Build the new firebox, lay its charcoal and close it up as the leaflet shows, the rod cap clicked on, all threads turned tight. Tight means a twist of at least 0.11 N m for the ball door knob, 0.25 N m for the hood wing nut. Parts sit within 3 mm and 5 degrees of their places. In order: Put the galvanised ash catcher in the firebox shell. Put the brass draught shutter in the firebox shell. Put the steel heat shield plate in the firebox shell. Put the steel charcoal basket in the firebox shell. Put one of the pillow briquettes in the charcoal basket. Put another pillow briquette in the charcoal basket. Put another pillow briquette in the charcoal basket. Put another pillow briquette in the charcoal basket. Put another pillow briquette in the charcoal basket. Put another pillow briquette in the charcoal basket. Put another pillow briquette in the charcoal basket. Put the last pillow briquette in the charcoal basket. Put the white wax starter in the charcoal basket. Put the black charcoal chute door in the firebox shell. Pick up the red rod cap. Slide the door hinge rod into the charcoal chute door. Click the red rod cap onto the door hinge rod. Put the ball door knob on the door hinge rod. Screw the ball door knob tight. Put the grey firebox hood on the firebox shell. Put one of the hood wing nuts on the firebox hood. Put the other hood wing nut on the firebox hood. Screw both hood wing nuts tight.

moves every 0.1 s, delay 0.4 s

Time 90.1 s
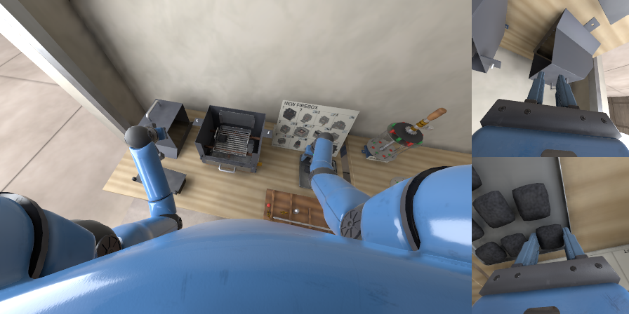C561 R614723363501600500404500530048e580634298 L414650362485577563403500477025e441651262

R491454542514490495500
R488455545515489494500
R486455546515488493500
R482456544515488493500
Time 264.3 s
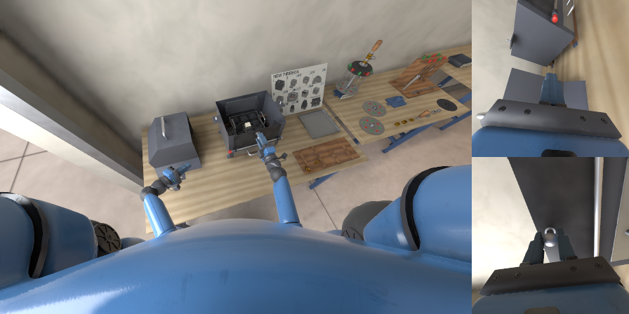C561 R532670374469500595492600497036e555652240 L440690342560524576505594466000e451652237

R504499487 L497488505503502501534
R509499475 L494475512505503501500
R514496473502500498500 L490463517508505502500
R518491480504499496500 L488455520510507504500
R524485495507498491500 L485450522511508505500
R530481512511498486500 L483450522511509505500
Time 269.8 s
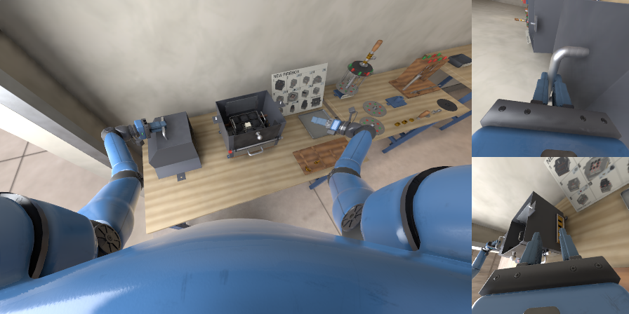C562 R606662394433535566569563536036e594629295 L410662385581530551470595492014e410628292

L482481494
L480477493
R501498497501500500500 L485477494
L491470495
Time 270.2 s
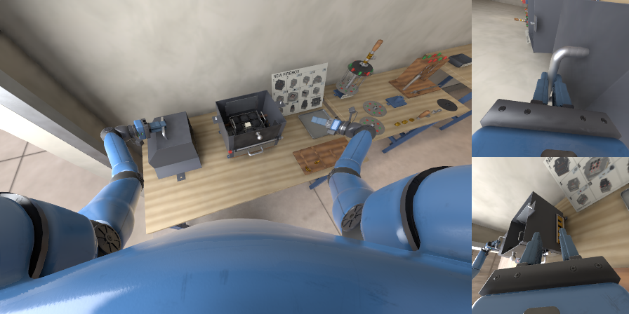C562 R606663394433535566569563536036e594629294 L409662384581530551470595492014e410628291

L497464496
L501455497
L502448497
L502441498
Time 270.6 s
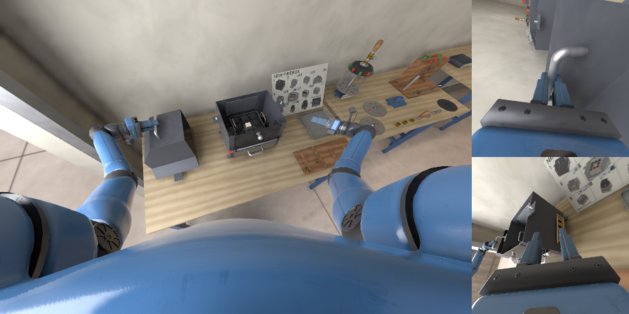C562 R606662394433535566569563536036e595629294 L403656382581531551470595489014e407626291

L501440497
L501441497
L502442497503500500500
L504442498503499500500
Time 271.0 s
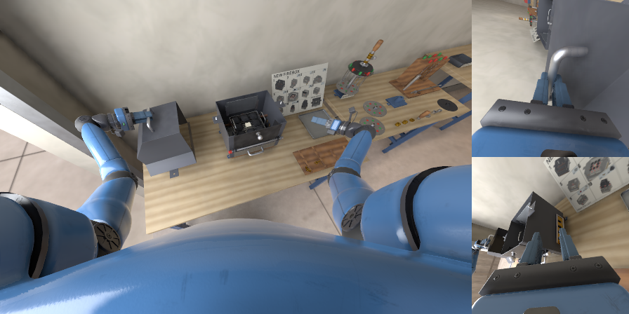C562 R606663394433535566569563536036e595629294 L402640382580531551470595489014e406627290

L507441498503498499500
L513443499503496499500
L519445500502494499500
L526449502502490499500
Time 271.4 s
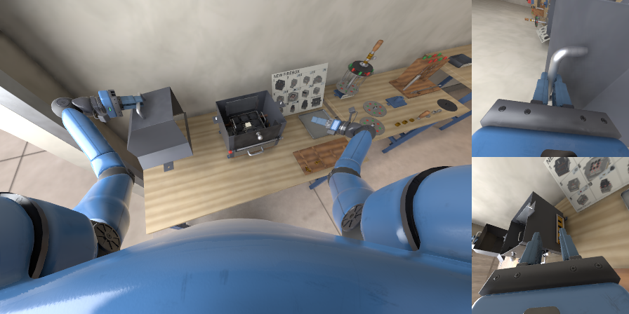C562 R606663394433535566569563536036e595629294 L402618382580532551470595489014e405624293

L532455503503487499500
L538463504503485500500
L543469505502484500500
L545477505502482499500
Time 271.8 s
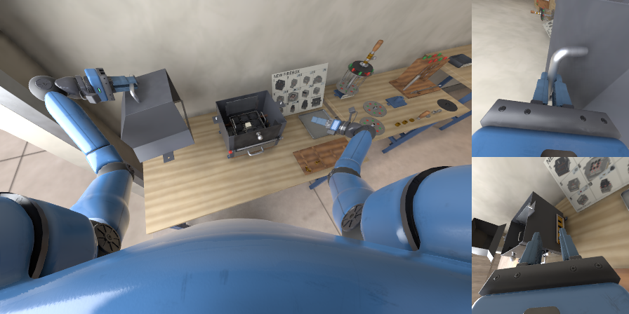C562 R606663394433535566569563536036e595629294 L407597384575532558471595486014e405621296

L546483505502481499500
L546486504503481499500
L545487504503481499500
L545489503503481500500
